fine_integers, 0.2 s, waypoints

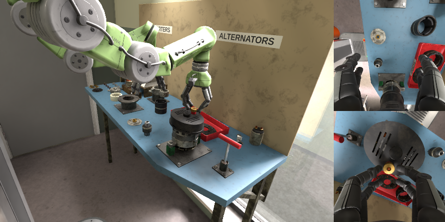R 577 -91 187, 0 0 -100, -48 88 0, 31, tips 18 -23 147, 18 24 147, -18 23 147, -18 -23 146. L 507 161 195, 0 0 -100, 100 0 0, 126, tips 19 74 147, 18 -73 147, -18 -73 147, -18 74 147. Base. Camera 64 -592 500, 54 73 -43, 82 -58 4
57650,-9054,18725,7794,-30391,15,3132,1830,-2344,14663,1842,2388,14699,-1842,2316,14672,-1842,-2335,14650,50708,16092,19482,22258,22158,-79,12610,1877,7399,14706,1842,-7324,14659,-1842,-7325,14710,-1842,7374,14688,0,0,0

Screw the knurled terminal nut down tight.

57080,-8439,18758,14911,-27603,22,3112,1830,-2366,14687,1842,2355,14701,-1842,2305,14675,-1842,-2314,14659,50697,16065,19491,22263,22164,-66,12610,1874,7440,14669,1842,-7319,14702,-1842,-7317,14717,-1842,7470,14687,1,-1,-3
